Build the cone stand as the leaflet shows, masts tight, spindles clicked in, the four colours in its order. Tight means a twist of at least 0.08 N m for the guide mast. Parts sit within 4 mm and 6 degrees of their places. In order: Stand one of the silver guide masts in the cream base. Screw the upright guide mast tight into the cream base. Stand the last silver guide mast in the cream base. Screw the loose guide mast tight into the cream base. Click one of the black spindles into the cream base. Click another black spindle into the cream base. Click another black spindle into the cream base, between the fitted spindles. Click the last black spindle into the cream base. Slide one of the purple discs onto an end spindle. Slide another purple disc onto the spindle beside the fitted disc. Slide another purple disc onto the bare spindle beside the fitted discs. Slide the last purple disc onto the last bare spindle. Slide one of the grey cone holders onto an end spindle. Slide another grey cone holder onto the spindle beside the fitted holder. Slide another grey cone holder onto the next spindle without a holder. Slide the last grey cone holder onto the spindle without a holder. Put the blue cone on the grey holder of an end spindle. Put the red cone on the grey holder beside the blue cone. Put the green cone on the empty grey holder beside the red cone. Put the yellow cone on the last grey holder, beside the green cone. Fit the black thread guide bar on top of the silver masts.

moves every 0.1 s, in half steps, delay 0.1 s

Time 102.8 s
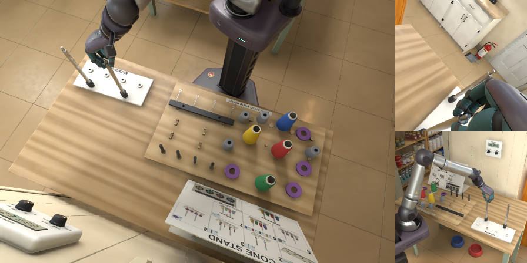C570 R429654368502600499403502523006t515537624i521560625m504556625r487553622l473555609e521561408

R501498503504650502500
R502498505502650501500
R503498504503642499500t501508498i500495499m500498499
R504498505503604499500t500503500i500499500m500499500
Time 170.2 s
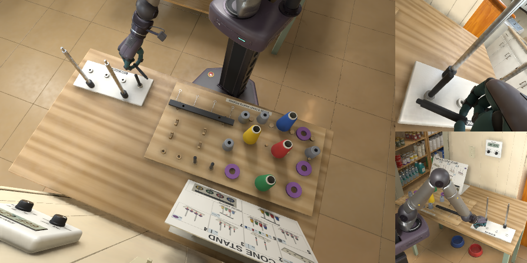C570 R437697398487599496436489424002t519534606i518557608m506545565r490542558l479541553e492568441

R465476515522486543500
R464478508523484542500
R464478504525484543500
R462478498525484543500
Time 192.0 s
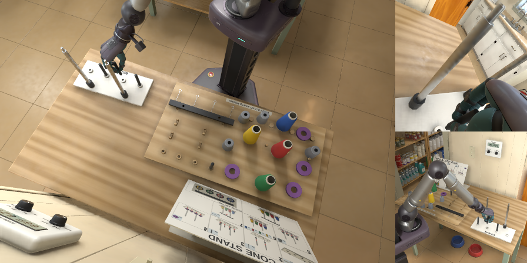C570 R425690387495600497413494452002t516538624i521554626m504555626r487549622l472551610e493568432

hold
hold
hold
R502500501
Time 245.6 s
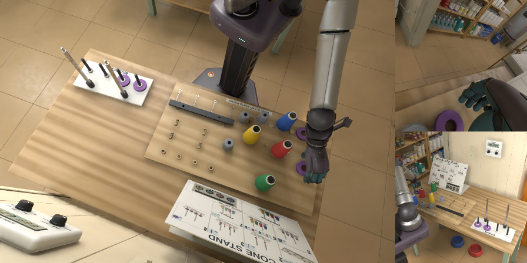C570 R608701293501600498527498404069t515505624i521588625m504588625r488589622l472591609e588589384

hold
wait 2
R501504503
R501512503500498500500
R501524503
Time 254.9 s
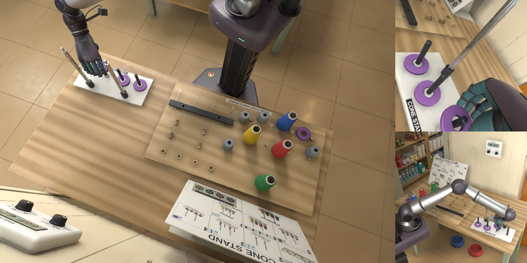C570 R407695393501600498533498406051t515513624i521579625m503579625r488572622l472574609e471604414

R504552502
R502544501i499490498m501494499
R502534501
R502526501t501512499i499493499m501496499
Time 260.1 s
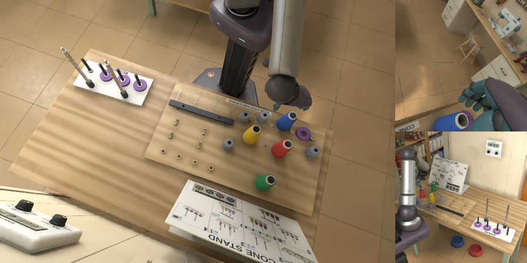C570 R587673339501600501591498541069t515505624i521589625m504589625r488589622l473590609e556568391

R621562446498472499500e563586423
R606588454498474499500e560598421
R584604465498478499500e553600426
R557610478498482499500e540594437
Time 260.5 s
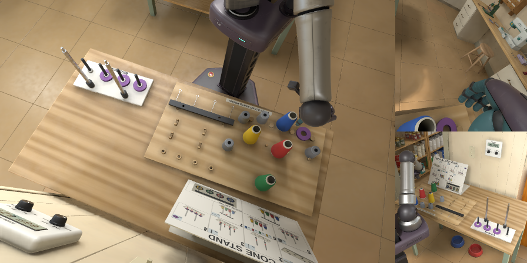C570 R607683331501600502584498554069t515505624i521589625m504589625r488589622l473590609e566582379

R532598487498486499500e528580451
R515578497498490499500
R507552499
R502528501
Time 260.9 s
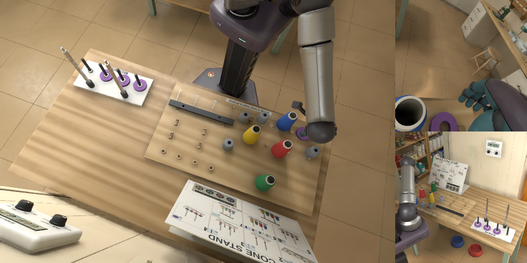C570 R612698328501600501580498561069t515505624i521589625m504589625r488589622l473590609e570593373

hold
hold
hold
hold
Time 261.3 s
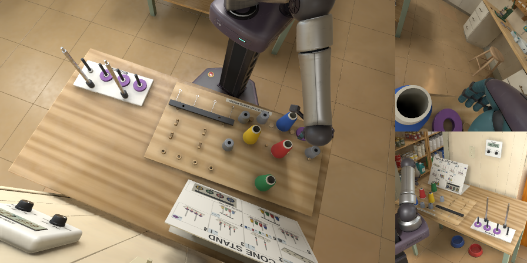C570 R612701328501600501579499561069t515505624i521589625m504589625r488589622l473590609e570594372

hold
hold
R497498505
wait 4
R499506502
R498514504
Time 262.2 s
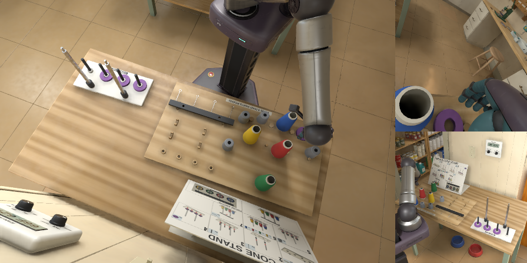C570 R612701328501600501579499561069t515505624i521589625m504589625r488589622l473590609e570594372

R498524504
R500532504t500505500i500494500m500495500r500495500l500496500
R501532503l500496500
R501528503t500505500i500494500m500495500r500495500l500497500
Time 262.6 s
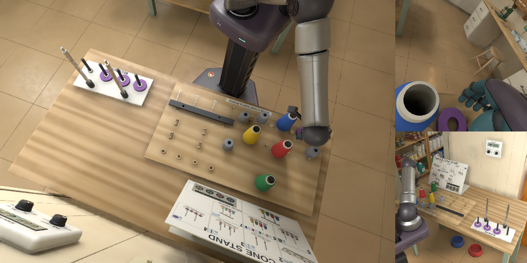C570 R612705328501600501579499561064t515508624i521586625m504586625r488586622l473586610e570596371

Rt500505500i500495500m500495500r500495500l499501499
Ri500495500m500495500r500495500l499503498
Rt500504500i500495500m500495500r500495500l499504498
Rt500499500i500501500m500495500r500495500l499508498
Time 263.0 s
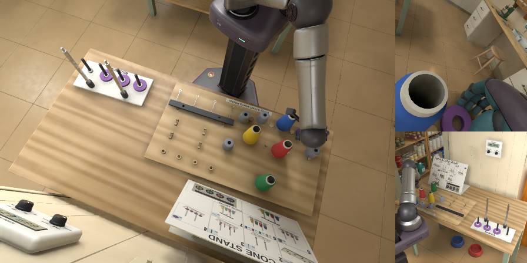C570 R612708328501600501579499561054t515511624i521580625m504580625r488580622l474582611e570598370

Rt500505500i500498500m500499500r500496500
Rt500511499i500495499
Rt501517498i500492499m500498499
Rt501515498m500497499
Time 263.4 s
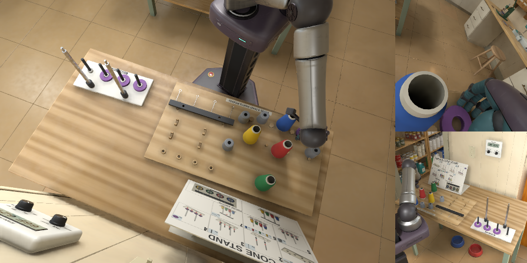C570 R612708328501600501579499561053t515512624i521579625m504580625r488576622l472590609e570598370

Rt501516498i499492499m500495499r500498500
hold
R501492503
R499478502
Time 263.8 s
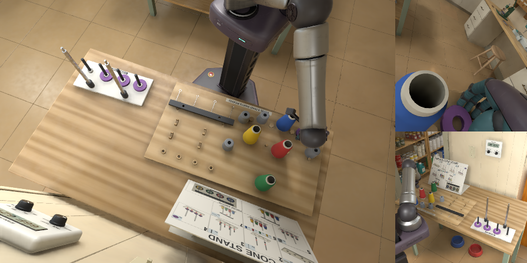C570 R612708328501600501579499561052t515513624i521579625m504580625r488574622l472590609e570598370

R498454504500504500500
R494424503500510500500e495450527
R487396507500518500500e487426541
R477374513500524500500e479408557
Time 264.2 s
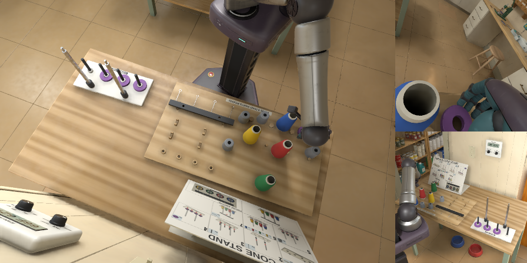C570 R612700328501600501581499559051t515513624i521579625m504580625r488574622l472590609e569591374

R462364521500530500500e468398569
R441366530500534500500e457396581
R420380539500538500500e451398589
R400398549500540500500e446406594
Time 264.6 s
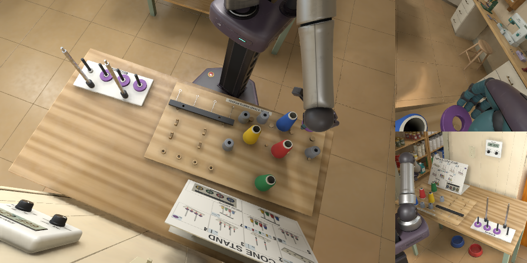C570 R605680331501600500589499545051t515513624i521579625m504580625r488574622l472590609e562574386

R386420557500542500500e446416594
R372444562502544501500e447428592
R366464565502546501500e450440587
R362482568502548501500e453450579
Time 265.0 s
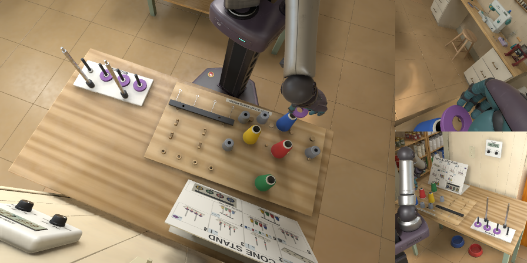C570 R587667339501600500597499523051t515513624i521579625m504580625r488574622l472590609e553561401

R362492568500550500500e458458575
R362498568500552500500e463466571
R363500566500552500500e469472567
R365500567500552500500
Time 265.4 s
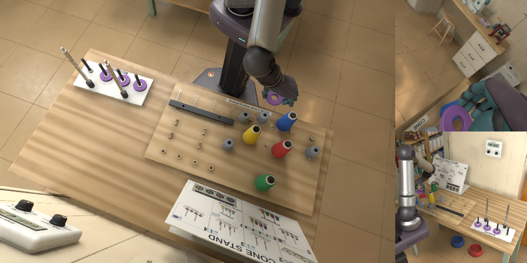C570 R565666349502600500600498495051t515513624i521579625m504580625r488574622l472590609e547555412

R367502563502552501500
R369502564502552501500
R372502562502554501500
R372502562500554500500
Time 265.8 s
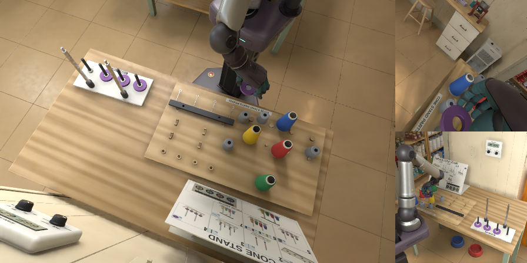C570 R544666359502600500594498467051t515513624i521579625m504580625r488574622l472590609e543552421

R375502561500554500500
R377502562500552500500
R378500560501552503500
R378500560501552503500
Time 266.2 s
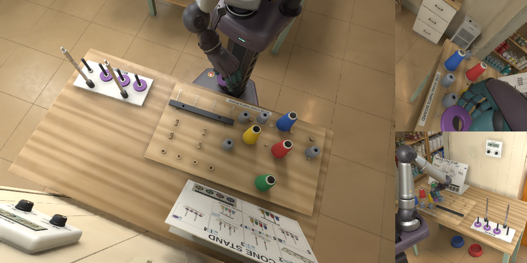C570 R524667368502600499581498441051t515513624i521579625m504580625r488574622l472590609e540551425

R378502560501552503500e484502501
R377502562500554500500e480504491
R376502559500554500500
R374502558500554500500
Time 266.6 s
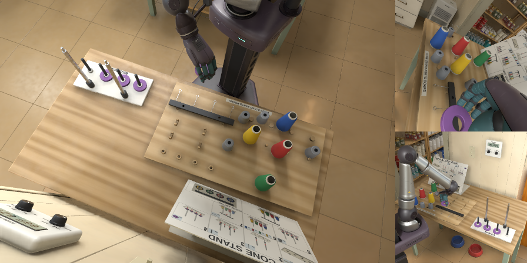C570 R505667377501600499560498420051t515513624i521579625m504580625r488574622l472590609e537552425

R373502557502552501500
R371502556502552501500
R370500553501552503500
R367502550499554502500
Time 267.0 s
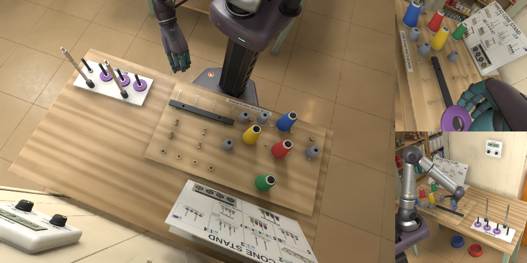C570 R484667385501600499534499406051t515513624i521579625m504580625r488574622l472590609e530554421

R364502548499554502500e443526467
R359502543500554500500t500515498m500495499e436530462
R355502539502552501500e434534463
R352502535502552501500e429538467
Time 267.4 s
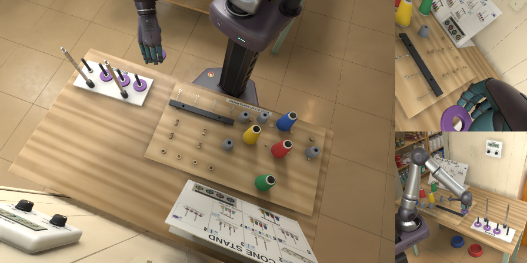C570 R462668392501600499505499400051t515513624i521579625m504580625r488574622l472590609e520558416

R351502530499552502500e427542471
R351502525499550502500e428546473
R349502520499548502500e428550473
R348502514501546503500e427556475
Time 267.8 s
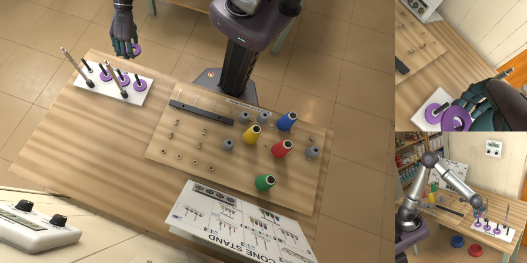C570 R439668397501600499478499403051t515513624i521579625m504580625r488574622l472590609e508565411

R348504510501544503500e425560476
R347506507499542502500e423566479
R350514506499540502500e420574485
R350524505499538502500e415584489
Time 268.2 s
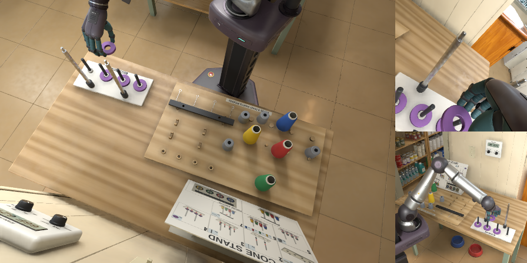C570 R414669398500600499455499411051t515513624i521579625m504580625r488574622l472590609e496576408

R364538505499534502500e420588494
R383552504499528502500
R415558503499522502500
R448554500499516502500
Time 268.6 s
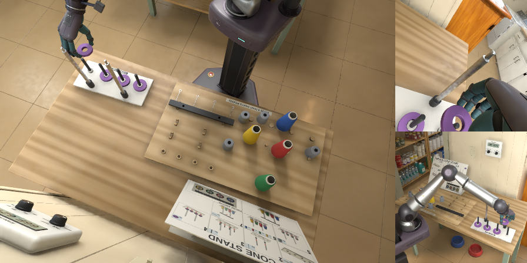C570 R393676399500600499440500420051t515513624i521579625m504580625r488574622l472590609e484589407

R475540500
R493524501
R500510500
hold
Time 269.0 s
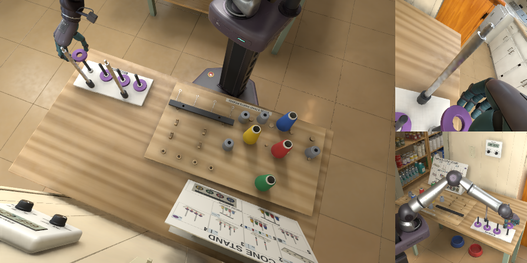C570 R388682399500600499435499424051t515513624i521579625m504580625r488574622l472590609e481593407

hold
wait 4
R504498500
hold
hold
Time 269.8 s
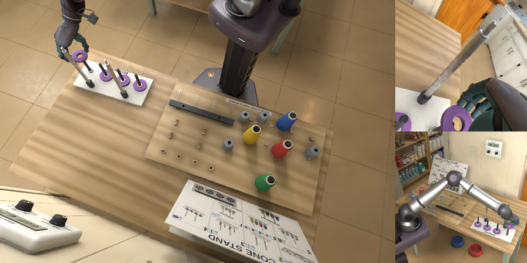C570 R388682399500600499435499424051t515513624i521579625m504580625r488574622l472590609e481593407

hold
hold
R504502500
R505510498
R505520498
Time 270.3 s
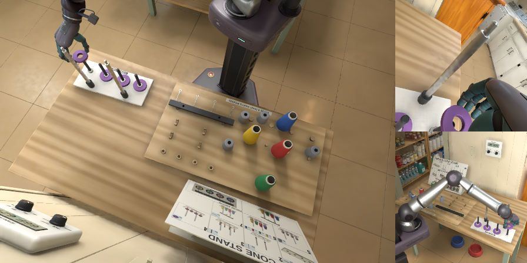C570 R388683399500600499435499424051t515513624i521579625m504580625r488574622l472590609e481593407

R503530499
R502540501
R502548501
R502554501e485530494
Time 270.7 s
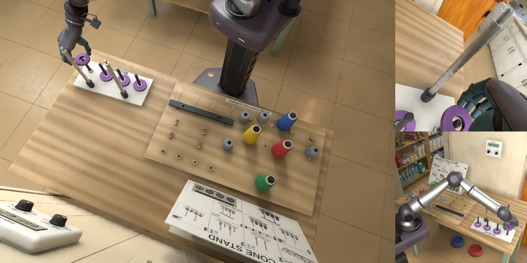C570 R388689399500600499435499424051t515513624i521579625m504580625r488574622l472590609e480595407

R502558501
R502560501501500503500
R502558501
R504552502
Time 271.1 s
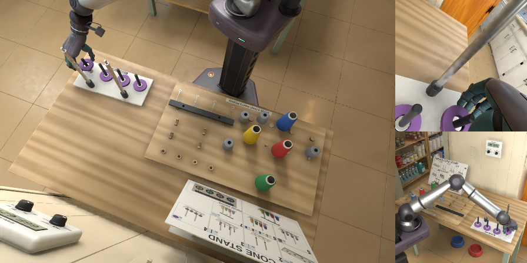C570 R388698398499600499435499424051t515513624i521579625m504580625r488574622l472590609e477600406

R504544502
R502534501
R502524501t500511499i500494500m501496499
Rt500504500i500498500m500499500
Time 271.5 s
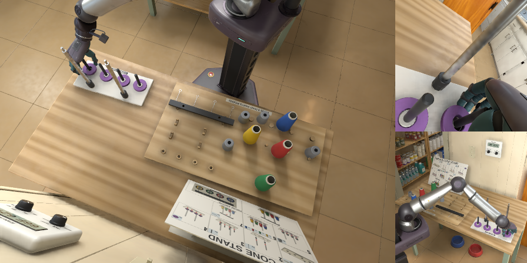C570 R388705399499600499435499424052t515513624i521579625m504580625r488574622l472590609e475603407

R503506499500502500500t500499500i500501500m500501500r500501500l500501500
Rt500497500i500503500m500503500r500504500l500503499
Rt500495500i500505500m500505500r500506500l500505498
Rt500492500i500508500m500507500r500514500l500505498
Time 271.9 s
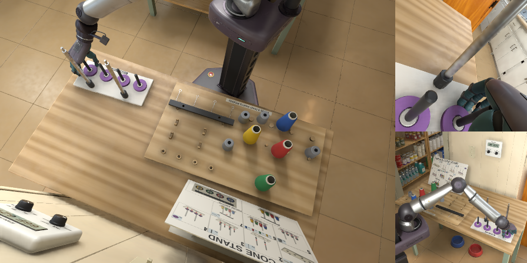C570 R388706398499600499435499424058t515510624i521583625m504583625r488577622l472592608e475604407

Rt500494500i500506500l500501499
Rt500497500i500503500l500498501
hold
R502490501
R502478501
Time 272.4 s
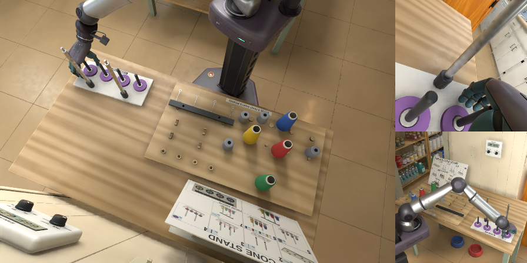C570 R388706398499600499435499424069t515505624i521588625m504588625r488589622l473591609e475604407

R504456500500498500500
R508430502500494500500e521464495
R520404504500490500500e531446496
R538384509500484500500e545426501
